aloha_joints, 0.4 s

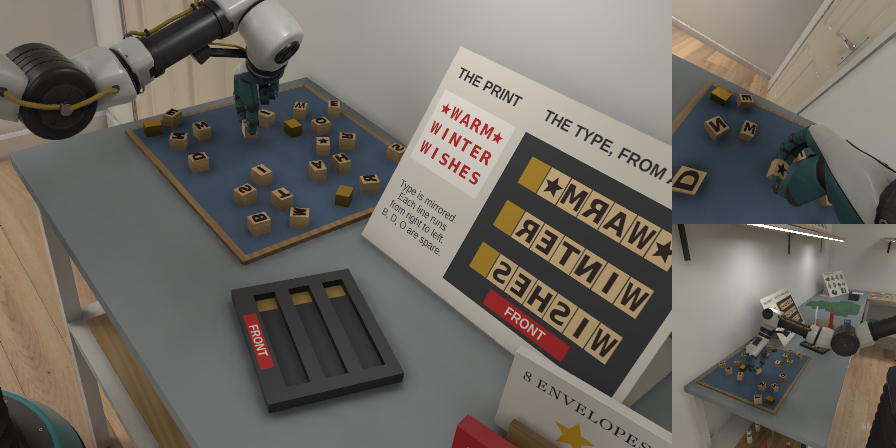R joints 57 -3 53 32 -89 -61, 649 -108 53, 0 0 -100, 39 92 0, 23, tips 15 30 124, 23 67 125, 6 67 125, -10 40 62, -21 39 56. Torso joints 312. Base. Camera 66 -984 635, 54 59 -60, 77 -64 6
[0.991, -0.045, 0.919, 0.550, -1.547, -1.072, 0.23, 0.015, 0.030, 0.124, 0.023, 0.067, 0.125, 0.006, 0.067, 0.125, -0.010, 0.040, 0.062, -0.021, 0.039, 0.056, 0.312, 0.000, 0.000, 0.000]

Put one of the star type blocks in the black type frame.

[0.885, 0.028, 1.172, 0.566, -1.621, -0.915, 0.08, 0.016, 0.043, 0.120, 0.022, 0.060, 0.123, 0.006, 0.060, 0.122, -0.010, 0.040, 0.059, -0.021, 0.040, 0.053, 0.312, 0.000, 0.000, 0.000]
